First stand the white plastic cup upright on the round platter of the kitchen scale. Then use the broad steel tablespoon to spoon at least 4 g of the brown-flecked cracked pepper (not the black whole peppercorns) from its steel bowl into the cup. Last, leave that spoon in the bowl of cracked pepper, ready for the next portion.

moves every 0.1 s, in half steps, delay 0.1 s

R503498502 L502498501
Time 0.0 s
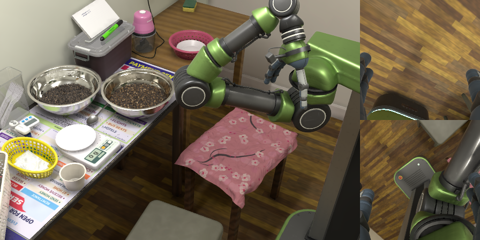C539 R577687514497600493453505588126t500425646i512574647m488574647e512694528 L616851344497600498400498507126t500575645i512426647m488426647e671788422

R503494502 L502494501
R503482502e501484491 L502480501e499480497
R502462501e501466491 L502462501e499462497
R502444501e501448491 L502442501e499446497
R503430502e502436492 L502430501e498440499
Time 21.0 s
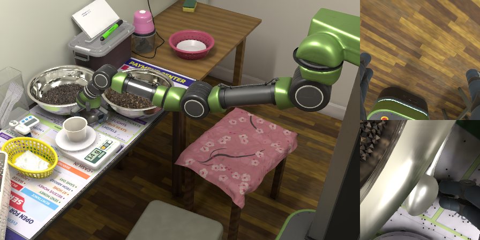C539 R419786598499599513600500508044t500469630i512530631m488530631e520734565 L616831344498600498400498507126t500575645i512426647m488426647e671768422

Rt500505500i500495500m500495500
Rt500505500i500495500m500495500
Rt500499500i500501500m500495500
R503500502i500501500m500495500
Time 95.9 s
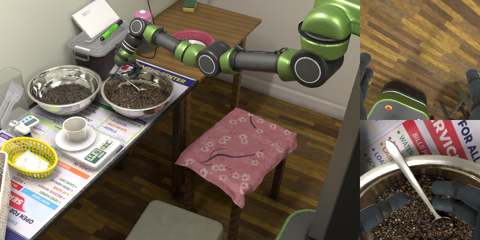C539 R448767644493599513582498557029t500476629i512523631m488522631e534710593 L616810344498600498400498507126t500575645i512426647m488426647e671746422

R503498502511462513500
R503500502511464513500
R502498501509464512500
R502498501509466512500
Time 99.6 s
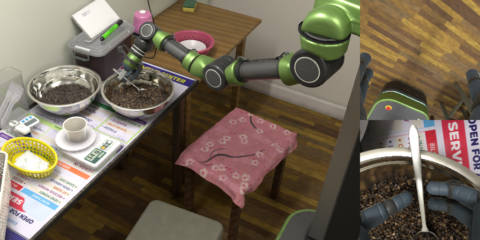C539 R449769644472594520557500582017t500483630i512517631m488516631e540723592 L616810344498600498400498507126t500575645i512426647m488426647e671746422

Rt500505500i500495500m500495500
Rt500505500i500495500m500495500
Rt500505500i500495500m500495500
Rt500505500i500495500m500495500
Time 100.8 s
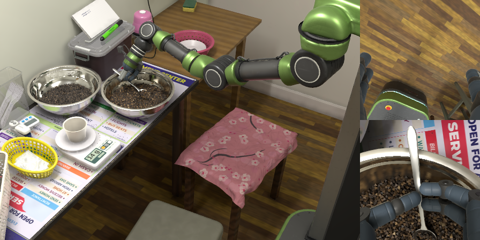C539 R449769644472594520557500582000t500493628i512508630m488508630e540723592 L616810344498600498400498507126t500575645i512426647m488426647e671746422

Rm500496498
Rt500504498i500497498
hold
hold
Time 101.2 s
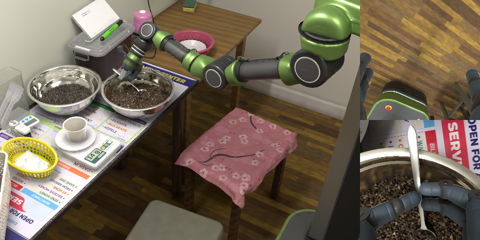C539 R449769644472594520557500582000t500493628i512508630m488508631e540723592 L616810344498600498400498507126t500575645i512426647m488426647e671746422

hold
hold
hold
hold
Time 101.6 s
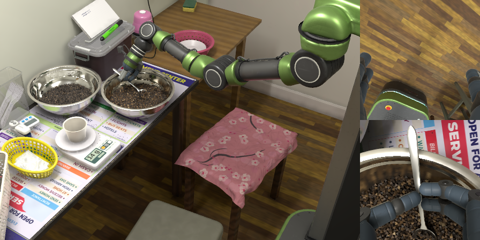C539 R449769644472594520557500582000t500493628i512508630m488508631e540723592 L616810344498600498400498507126t500575645i512426647m488426647e671746422

hold
hold
hold
hold
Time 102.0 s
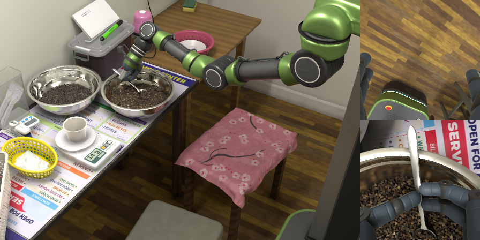C539 R449769644472594520557500582000t500493628i512508630m488508631e540723592 L616810344498600498400498507126t500575645i512426647m488426647e671746422

hold
hold
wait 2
Rt500505497i500497499m500495497
hold
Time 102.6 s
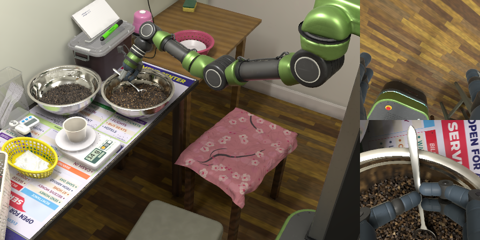C539 R449769644472594520557500582000t500493628i512508630m488508631e540723592 L616810344498600498400498507126t500575645i512426647m488426647e671746422

hold
hold
hold
hold
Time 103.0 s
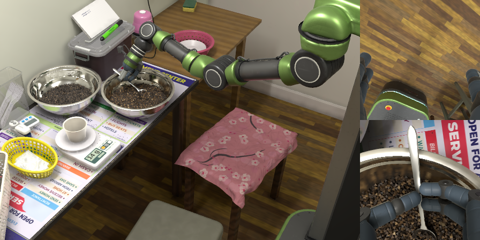C539 R449769644472594520557500582000t500493628i512508630m488508630e540724592 L616810344498600498400498507126t500575645i512426647m488426647e671746422

hold
hold
hold
hold
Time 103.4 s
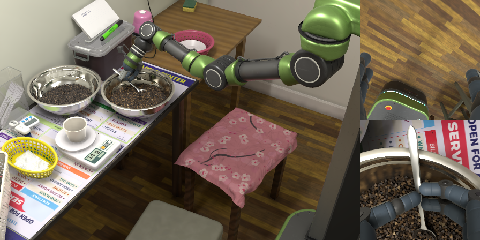C539 R449769644472594520557500582000t500493628i512508630m488508630e540724592 L616810344498600498400498507126t500575645i512426647m488426647e671746422

hold
hold
hold
hold
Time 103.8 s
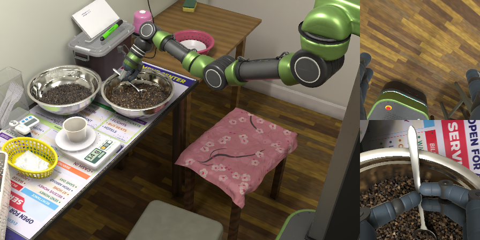C539 R449769644472594520557500582000t500493628i512508630m488508630e540724592 L616810344498600498400498507126t500575645i512426647m488426647e671746422

hold
hold
hold
hold
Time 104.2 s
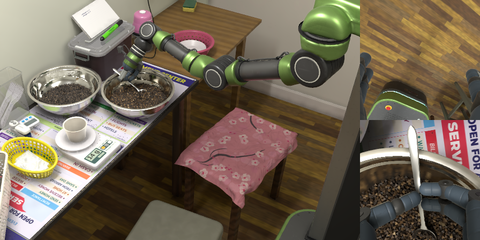C539 R449769644472594520557500582000t500493628i512508630m488508630e540724592 L616810344498600498400498507126t500575645i512426647m488426647e671746422

hold
R505496503501502505500
R511490505502506513500
R519482504503510523500
R524478503501512529500
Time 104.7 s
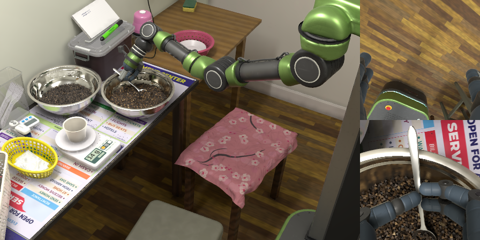C539 R450768644470593520558501582000t500493628i512508630m488508630e541725591 L615810344498600498400498507126t500575645i512426647m488426647e671746422

R527482498504514528500
R530492490505516522500
R528502484506518513500
R526510483503518507500
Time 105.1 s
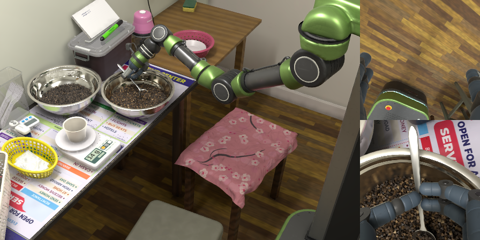C539 R453766644459588524563508578000t500493628i512508630m488508630e549737587 L616810344498600498400498507126t500575645i512426647m488426647e671746422

R522514483497514501500
R519516484493512496500
R517516484491508492500
R515518483488508488500
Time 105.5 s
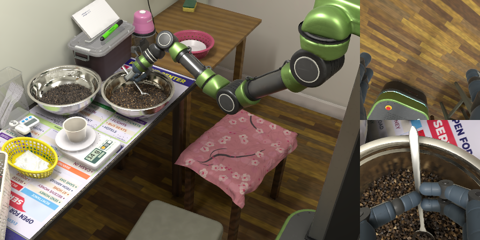C539 R457768641460587528570509571000t500493628i512508630m488507630e553744583 L616810344498600498400498507126t500575645i512426647m488426647e671746422

R512518484487504487500
R510516483485504486500
R509516485483502485500
R509516485483500485500
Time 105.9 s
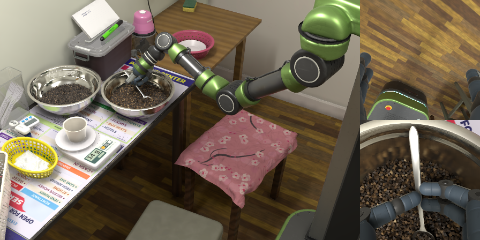C539 R458771639466591523572509569000t500493628i512508630m488507630e552743583 L615810344498600498400498507126t500575645i512426647m488426647e671746422

R507512485480500483500
R507512485478500482500
R504506486476500481500
R502502489476500481500
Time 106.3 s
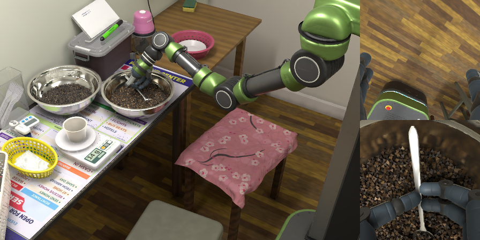C539 R459774636475596514573510568000t500493628i512508630m488507630e550740585 L616810344498600498400498507126t500575645i512426647m488426647e671746422

R500494493480502483500
R499486497484502488500
R498480499491502492500
R497476501493502496500
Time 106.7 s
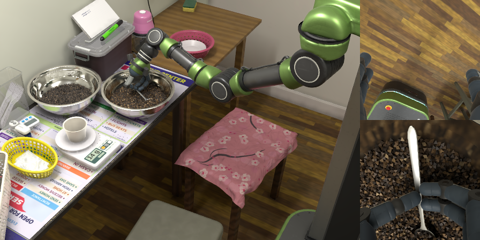C539 R459774635484599503574510566000t500492628i512508630m488508630e546733588 L615810344498600498400498507126t500575645i512426647m488426647e671746422

R497474501497504498500
R496468502497506498500
R496464502497506498500
R495458504495508497500
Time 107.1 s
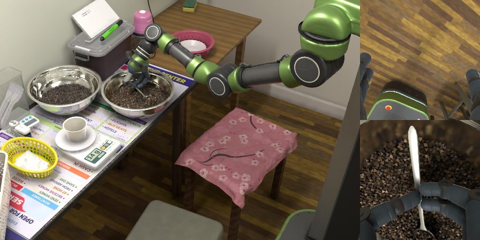C539 R459770635486599500576510565000t500492628i512508630m488507630e544730589 L616810344498600498400498507126t500575645i512426647m488426647e671746422

R491454504491508492500
R485452505486510489500
R484456504484510488500
R486462503484508488500
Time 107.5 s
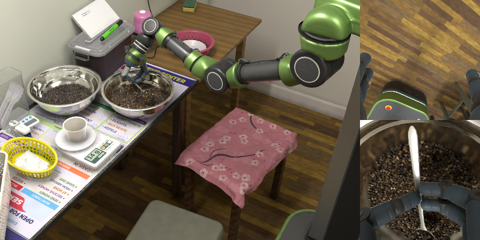C539 R457764635489599497579510561000t500492628i512508630m488507630e541725592 L616810344498600498400498507126t500575645i512426647m488426647e671746422

R492474502
hold
hold
hold
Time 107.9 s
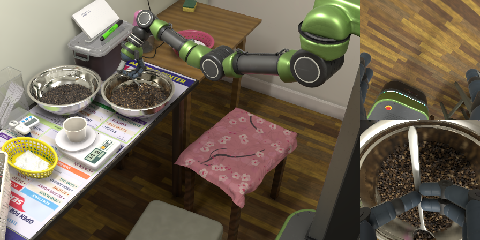C539 R455760635494599491581510557000t500492628i512508630m488507630e538715594 L615810344498600498400498507126t500575645i512426647m488426647e671746422

hold
hold
R494496491499504502500
R480494479499508502500
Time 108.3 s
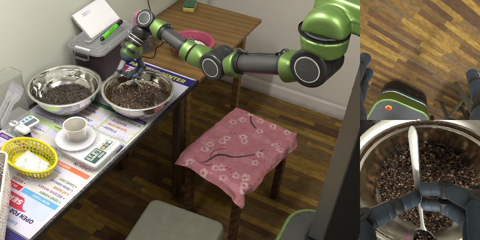C539 R455760635494599490581510557000t500492628i512508630m488507630e537715595 L616810344498600498400498507126t500575645i512426647m488426647e671746422

R462492463498512503500
R447490452498516503500
R435488442497518505500
R428488438499520506500
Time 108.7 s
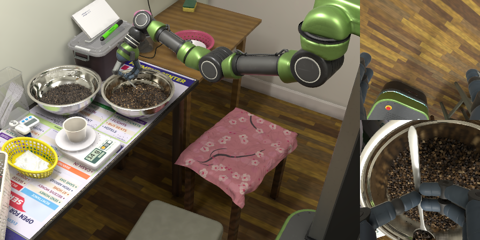C539 R450759631493599490584511553000t500492628i512508630m488507630e536716592 L616810344498600498400498507126t500575645i512426647m488426647e671746422

R426486434498520508500
R426486434499520506500
R427486432500520507500
R425484431502520508500
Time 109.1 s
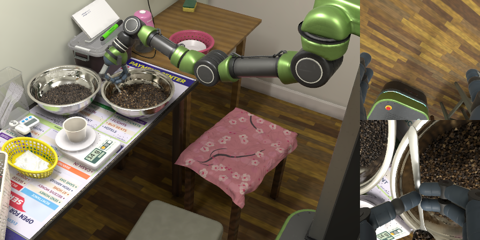C539 R437757619488599490589515542000t500492628i512508630m488507630e530715585 L615810344498600498400498507126t500575645i512426647m488426647e671746422

R428484430505520508500
R428484430508520507500
R429482431510520506500
R431480432515520507500
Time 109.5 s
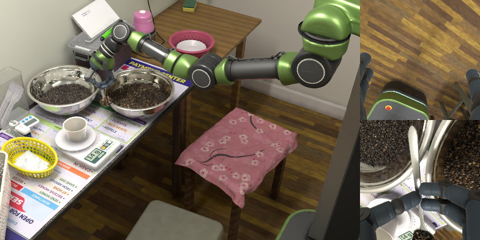C539 R426755610485599493593517534000t500492628i512508630m488507630e527715579 L615810344498600498400498507126t500575645i512426647m488426647e671746422

R433478433516520508500
R433476433521520508500
R436472436525518508500
R443468440532514510500
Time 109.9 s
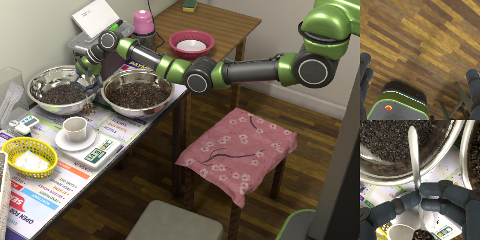C539 R415753600481598503595517525000t500492628i512508630m488507630e522714571 L615810344498600498400498507126t500575645i512426647m488426647e671747422

R459464452538508511500
R476462467545502511500
R490460478548498510500
R496458484549494511500
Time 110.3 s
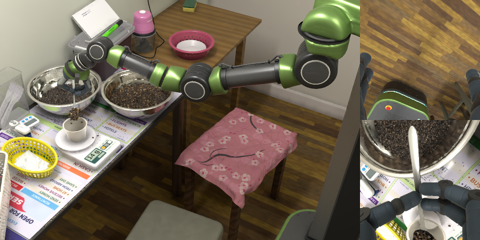C539 R407748592477595522596518523000t500492628i512508630m488507630e519714561 L615810344498600498400498507126t500575645i512426647m488426647e671747422

R498458487549494511500
R500458488549494511500
R499460486549494511500
R501462482549492511500
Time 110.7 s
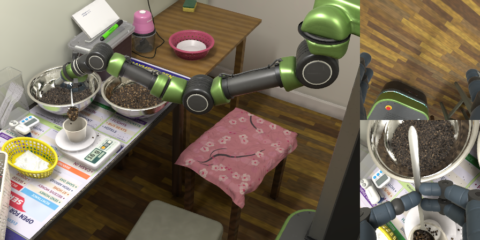C539 R406741590470582548594516531000t500492628i512508630m488507630e521723553 L616810344498600498400498507126t500575645i512426647m488426647e671747422

R504464474549492511500
R506468466549492511500
R509470459548492513500
R512474453547490515500
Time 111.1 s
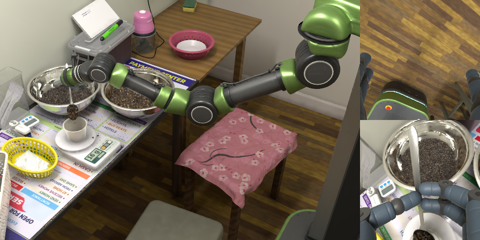C539 R406735586463565566591512539000t500492628i512508630m488507630e525730546 L616810344498600498400498507126t500575645i512426647m488426647e671747422

R512474453549490516500
R513476452549490516500
R514478450549492516500
R517484449549492516500
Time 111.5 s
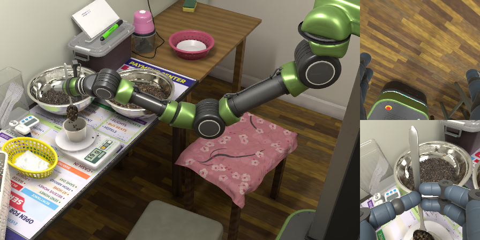C539 R407731579454542578588509547000t500492628i512508630m488507630e530738540 L615810344498600498400498507126t500575645i512426647m488426647e671747422

R519490449548492517500
R522492448547492519500
R523496446547490519500
R522496448547490519500
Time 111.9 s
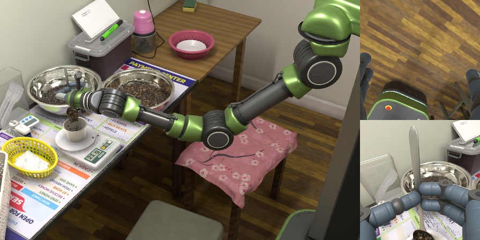C539 R409730572449520584586504551000t500492628i512508630m488507630e536744537 L615810344498600498400498507126t500575645i512426647m488426647e671747422

R523496451543492517500
R520496456540492515500
R517498464532494512500t500506496m500497498
R512498472524496510500
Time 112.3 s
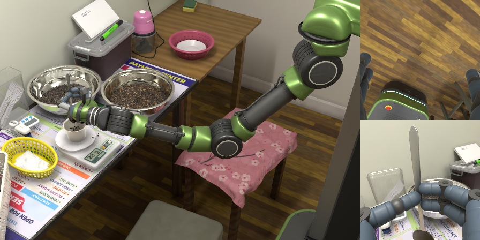C539 R412728564444493582583499556000t500492628i512508630m488507630e543751533 L616810344498600498400498507126t500575645i512426647m488426647e671747422

R509498485515498507500
hold
hold
hold
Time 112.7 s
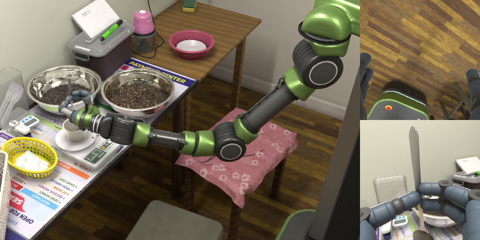C539 R413728561443484581582497557000t500492628i512508630m488507630e544752533 L615810344498600498400498507126t500575645i512426647m488426647e671747422

hold
hold
hold
hold
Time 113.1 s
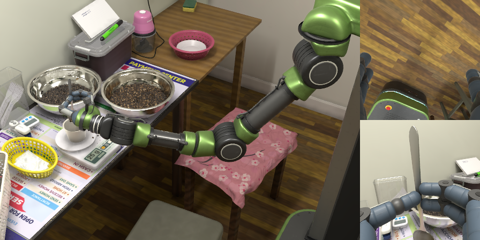C539 R413728561443484581582497557000t500492628i512508630m488507630e545752533 L616810344498600498400498507126t500575645i512426647m488426647e671747422

R503496502
hold
hold
R503494511493498496500
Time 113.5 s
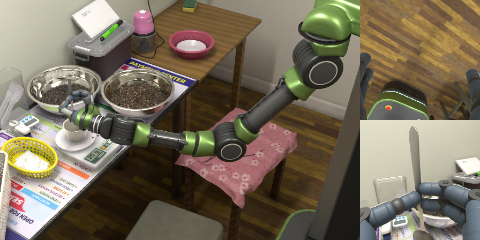C539 R413728561443484581582497557000t500492628i512508630m488507630e545752533 L615810344498600498400498507126t500575645i512426647m488426647e671747422

R503492523482498491500
R501490538468498483500
R498490550455496478500
R495490558448494473500
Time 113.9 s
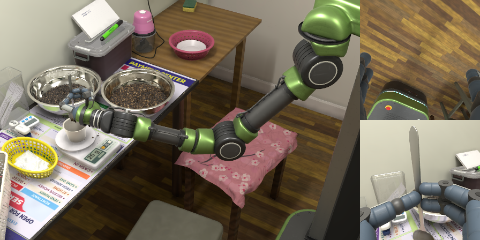C539 R413728566442498581581499558000t500492628i512508630m488507630e543751535 L615810344498600498400498507126t500575645i512426647m488426647e671747422

R494490564443494470500
R496494568441494469500
R501500571440494468500
R507510574440492468500
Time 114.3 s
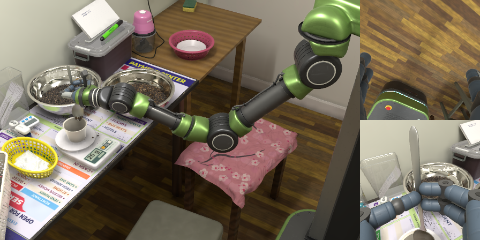C539 R412728576442532575580504560000t500492628i512508630m488507630e537746541 L615810344498600498400498507126t500575645i512426647m488426647e671747422

R513518578438492467500
R520528582440494468500
R526536588440494468500
R531544591440494468500
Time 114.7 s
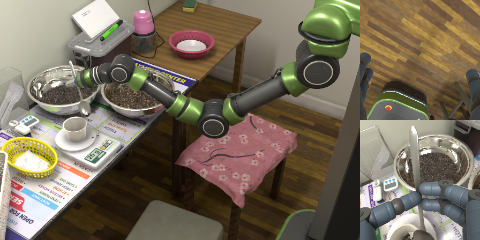C539 R414733587447560560579509560000t500492628i512508630m488507630e533741549 L616810344497600498400498507126t500575645i512426647m488426647e671747422

R533546592440494468500
R531546591440494468500
R532542587443496470500
R526534572453496476500
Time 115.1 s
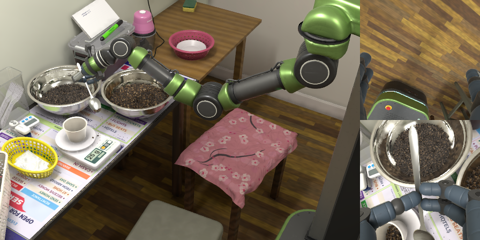C539 R419742602460586532579515559000t500492628i512508630m488507630e529730566 L616810344497600498400498507126t500575645i512426647m488426647e671747422

R522526556464498483500
R515514533478498489500
R508506517
hold
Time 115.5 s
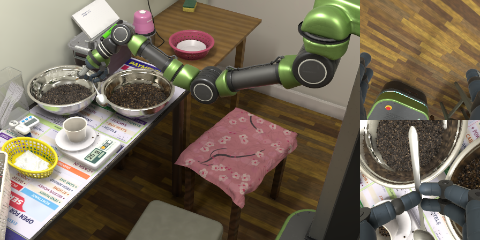C539 R421746608467593518580517557000t500492628i512508630m488507630e528724573 L616810344498600498400498507126t500575645i512426647m488426647e671746422

hold
hold
Rt500506495m500497499
hold
hold
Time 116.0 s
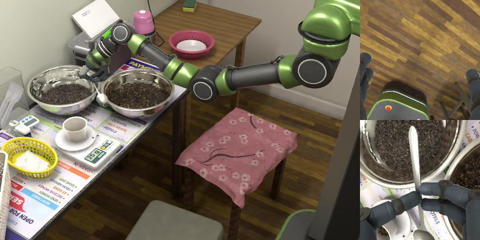C539 R421746609467593517580517557000t500492628i512508630m488507630e528723574 L615810344498600498400498507126t500575645i512426647m488426647e671746422

hold
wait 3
R505496503
R514498515
R529498534
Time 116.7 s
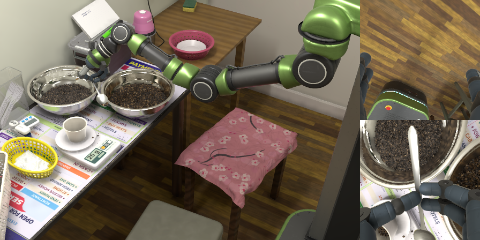C539 R421746609467593518580517557000t500492628i512508630m488508630e528723574 L615810344498600498400498507126t500575645i512426647m488426647e671747422

R550500561499498502500
R567500583501496503500
R580500600
R586502608502496501500
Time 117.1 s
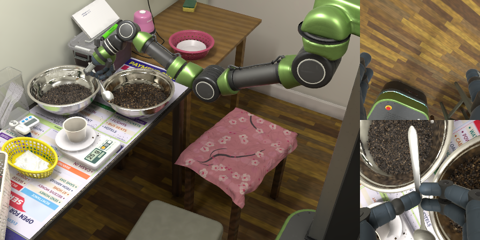C539 R427746616467593517579518558000t500492628i512508630m488508630e531725577 L615810344498600498400498507126t500575645i512426647m488426647e671747422

R590508611502496501500
R587514607502496501500
R578532592
R564552572500498500500
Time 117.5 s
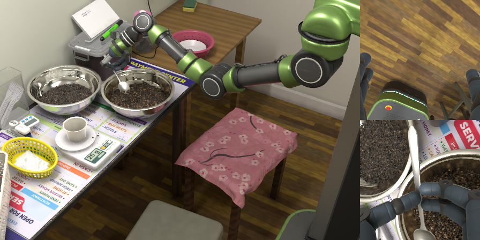C539 R441748635465592517578518560000t500492628i512508630m488508630e540728587 L616810344497600498400498507126t500575645i512426647m488426647e671746422

R547572550500498500500
R532582531
R522580518
R515568509
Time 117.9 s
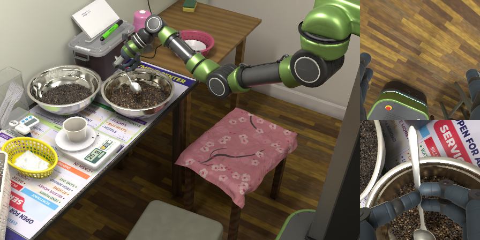C539 R448757642465592517577518561000t500492628i512508630m488508630e544731589 L616810344498600498400498507126t500575645i512426647m488426647e671746422

R511552505
R508538502
R504524500
hold
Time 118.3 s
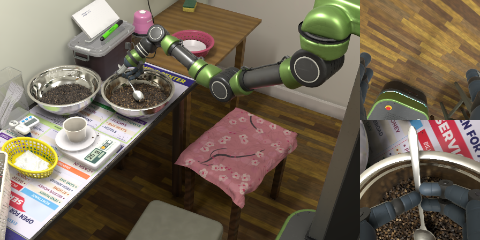C539 R450767644465592517577518561000t500492628i512508630m488508630e546734588 L615810344498600498400498507126t500575645i512426647m488426647e671746422

hold
hold
hold
hold
